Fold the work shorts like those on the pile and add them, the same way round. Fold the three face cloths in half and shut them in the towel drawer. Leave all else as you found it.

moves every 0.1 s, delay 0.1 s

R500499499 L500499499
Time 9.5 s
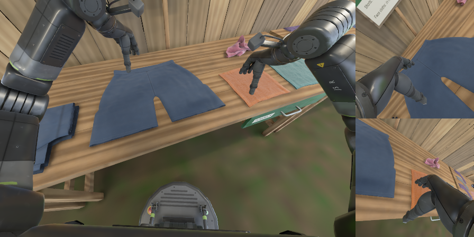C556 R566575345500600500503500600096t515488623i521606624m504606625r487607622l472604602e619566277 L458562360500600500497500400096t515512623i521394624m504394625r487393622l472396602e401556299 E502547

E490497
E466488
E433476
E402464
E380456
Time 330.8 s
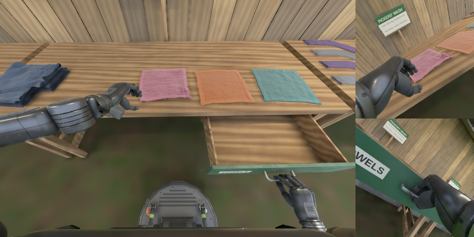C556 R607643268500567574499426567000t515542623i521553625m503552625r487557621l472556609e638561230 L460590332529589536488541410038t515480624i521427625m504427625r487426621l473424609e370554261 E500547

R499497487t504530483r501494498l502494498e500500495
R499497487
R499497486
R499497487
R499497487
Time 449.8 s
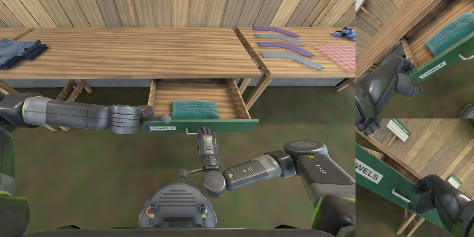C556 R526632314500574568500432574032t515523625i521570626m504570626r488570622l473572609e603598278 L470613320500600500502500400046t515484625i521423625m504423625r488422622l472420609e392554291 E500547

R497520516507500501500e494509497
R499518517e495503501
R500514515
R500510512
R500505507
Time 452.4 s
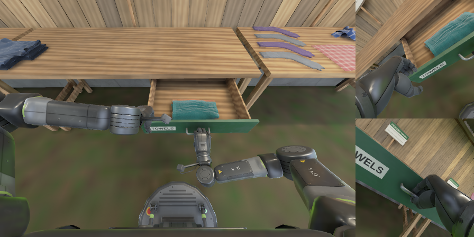C556 R524643323500567574499426567000t515542623i521552625m504549624r488555621l472556610e599603276 L470614319500600500502500400046t515484625i521423625m504423625r488422622l472420609e392554290 E500547

R500498517
R500496524501500501500m501494497
R500494529
R500491533l500499500
R499491533
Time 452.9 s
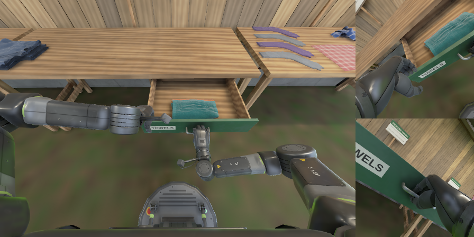C556 R524645332500567574498426567000t515542623i521548625m505545622r488551619l473551609e598601278 L470613320500600500502500400046t515484625i521423625m504423625r488422622l472420609e392554291 E500547

R499491532l500499500
R499492532500500501500
R499492532
R499492532l500499500
R499492532
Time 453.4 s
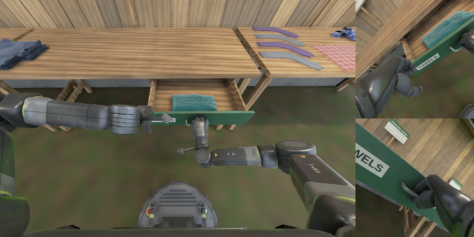C556 R524645343499567574499426567000t515542623i521548625m505545622r488551619l473551609e597600281 L470613320500600500502500400046t515484625i521423625m504423625r488422622l472420609e392554291 E500547

R499492532
R499492532l500499500
R499492532
R499492532
R499492532l500499500
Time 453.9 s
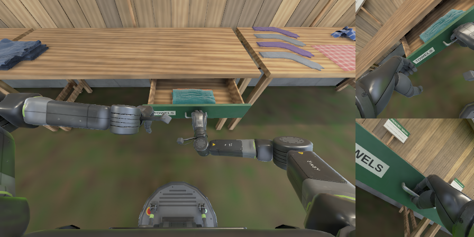C556 R524645356499567574499426567000t515542623i521548625m505545622r488551619l473549609e594599284 L470614320500600500502500400046t515484625i521423625m504423625r488422622l472420609e392554291 E500547

R499493532
R499493532
R499493531l500499500
R499493531
R499493532
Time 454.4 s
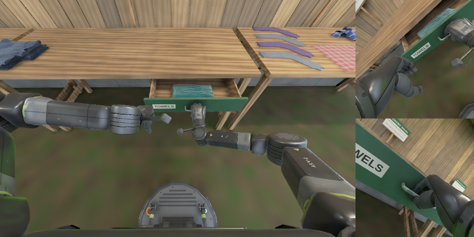C556 R524645368499567574499426567000t515542623i521549625m505545622r488551619l473548609e590598287 L470614320500600500502500400046t515484625i521423625m504423625r488422622l472420609e392554291 E500547

R499493532
R499493531
R499493531
R499493531
R499493531
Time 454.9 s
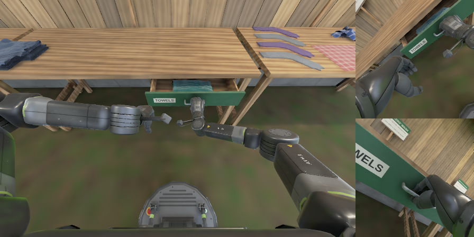C556 R524645381499567574499426567000t515543623i521549625m505544622r488551619l473548609e585598290 L470614320500600500502500400046t515484625i521423625m504423625r488422622l472420609e392554291 E500547

R499493531
R499493531
R499494531
R499494529
R499494526
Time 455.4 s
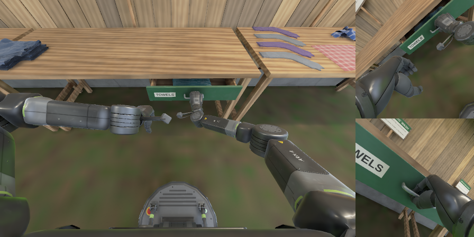C556 R523646394499567574499426567000t515543623i521549625m505544622r488550619l473548609e577597294 L470614320500600500502500400046t515484625i521423625m504423625r488422622l472420609e392554291 E500547

R499494522
R499494518
R499494512
hold
hold
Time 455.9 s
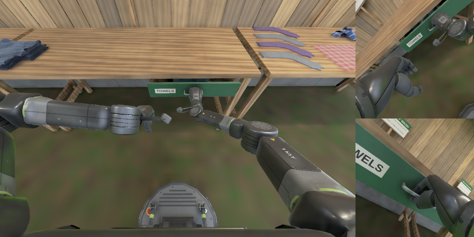C556 R523646401499567574499426567000t515543623i521549625m505544622r488550619l473548609e570596296 L470614320500600500502500400046t515484625i521423625m504423625r488422622l472420609e392554291 E500547

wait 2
B502500500
B503500500
B505500500
B506500500
B508500500
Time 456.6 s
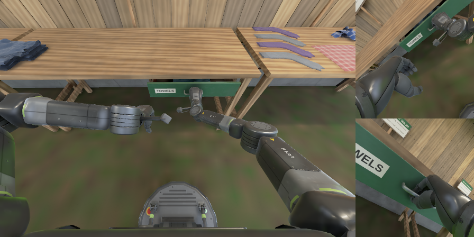C556 R523646402499567574499426567000t515543623i521549625m505544622r488550619l473548609e570596296 L470614320500600500502500400046t515484625i521423625m504423625r488422622l472420609e392554291 E500547

B509500500
B509500500
B509500500
B510500500
B510500500
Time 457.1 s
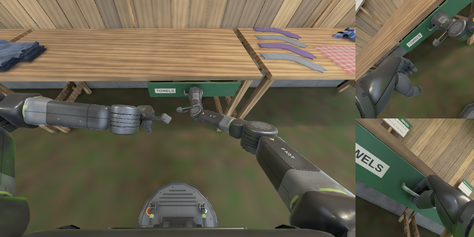C556 R523646401499567574499426567000t515543623i521549625m505544622r488550619l473548609e570596296 L470614320500600500502500400046t515484625i521423625m504423625r488422622l472420609e392554291 E500547

B510500500
B510500500
B509500500
B508500500
B506500500
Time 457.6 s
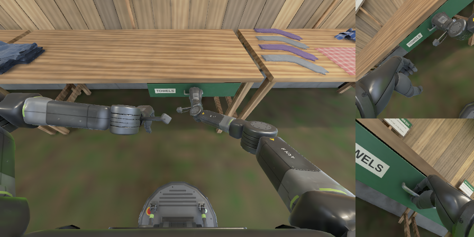C556 R523646401499567574499426567000t515543623i521549625m505544622r488550619l473548609e570596296 L470614320500600500502500400046t515484625i521423625m504423625r488422622l472420609e392554291 E500547

R500499501500500500500r500501501 B498500500
hold
hold
R500497501r500499500
hold
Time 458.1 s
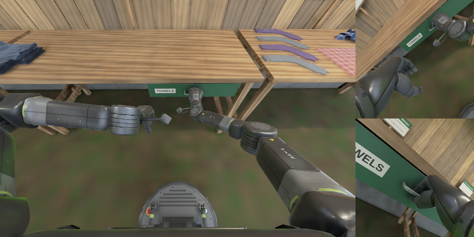C556 R523646401499567574499426567000t515544622i522549625m505546622r488551620l473548609e570597296 L471614320500600500502500400046t515484625i521423625m504423625r488422622l472420609e392554291 E500547

hold
Rt505532481m499496498
Rt505532480r500499500
Rt505531480i498481490
Rt505530480m500497498
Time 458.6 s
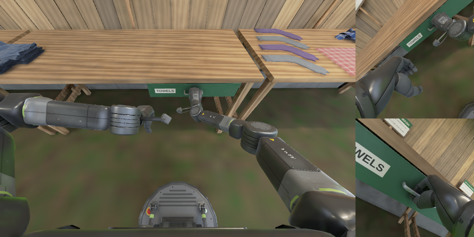C556 R523646401499567574499426567000t514545622i521549625m504545622r488550620l472548609e570596295 L470614319500600500502500400046t515484625i521423625m504423625r488422622l472420609e392554291 E500547

R501498499m500497498r500499500
Rt505528481i500482491
R501498499m500498499
Rt505527481i501482491r500499500
Rt505526481i503483491m500498499
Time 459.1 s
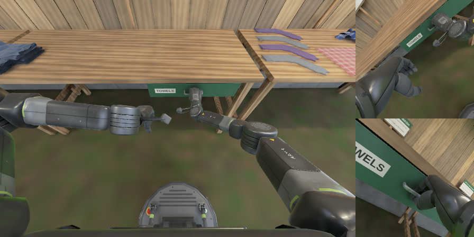C556 R523646401499567574499426567000t512545620i517550625m503546622r488549620l472548609e570597295 L471614319500600500502500400046t515484625i521423625m504423625r488422622l472420609e392554290 E500547

Rt505525482i504484492m499498499
R501497498t503512490i506493497m499506502r500505501l499504500
R501496497t500488500i506510503m497518505r499514502l497516502
R500495496t500473502i505524504m497525505r499521502l499523501
R500494495t499469505i503523504m498524505r499515501l500517500
R500493497t500480503i501521502m499523503r500507500
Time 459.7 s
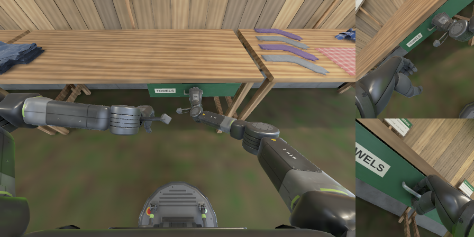C556 R523646399499567574499426567014t513529620i522559627m502557624r487564622l470566611e572597295 L470614319500600500502500400046t515484625i521423625m504423625r488422622l472420609e392554291 E500547

R501492499t501494501i501520500m500521502r501505500l502505499
R501492499t501501501i500518498m501519501r501504500
R501492499t501503501i499514497m502517501
R501492500i498509497m503514501
R500493499t501502501i498505498m504511501
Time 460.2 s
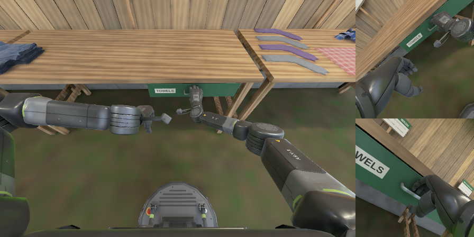C556 R523644397499567574499426567041t514519623i522576625m503573625r487572622l473574609e575597294 L470614320500600500502500400046t515484625i521423625m504423625r488422622l472420609e392554291 E500547

R500492497t501502501i498501499
R500491495i499498500m503507501
R500489492i501494502m502504501
R500488488i501494502m501500500
R500486483m497494500
